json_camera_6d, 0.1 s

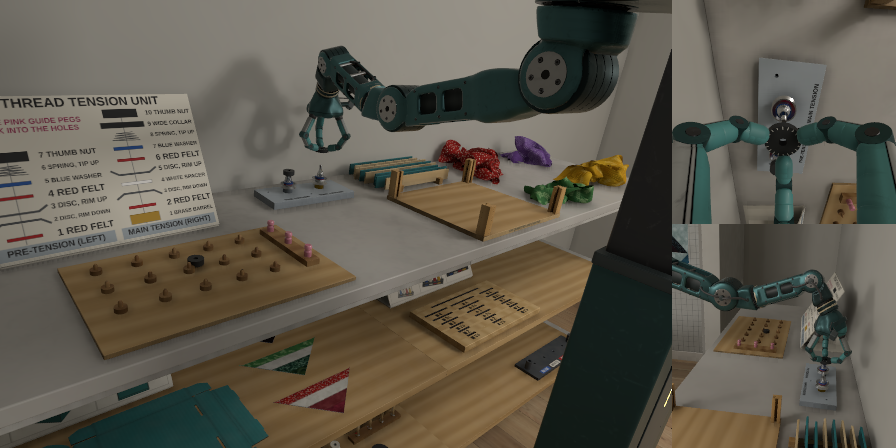R -38 -197 1295, -9 92 37, 20 38 -90, 32, tips 0 -26 136, 21 12 136, -20 12 136. Base. Camera 431, 9 -92 -37
{"arm": {"position": [-0.038, -0.197, 1.295], "rotation": [0.975, 0.005, 0.221, 0.202, 0.381, -0.902], "gripper": 0.032, "thumb": [0.000, -0.026, 0.136], "index": [0.021, 0.012, 0.136], "middle": [-0.020, 0.012, 0.136]}, "base": [0.000, 0.000, 0.000]}

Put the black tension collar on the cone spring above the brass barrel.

{"arm": {"position": [-0.038, -0.189, 1.298], "rotation": [0.975, 0.005, 0.221, 0.202, 0.382, -0.902], "gripper": 0.017, "thumb": [0.000, -0.022, 0.133], "index": [0.018, 0.007, 0.133], "middle": [-0.017, 0.008, 0.134]}, "base": [0.000, 0.000, 0.000]}
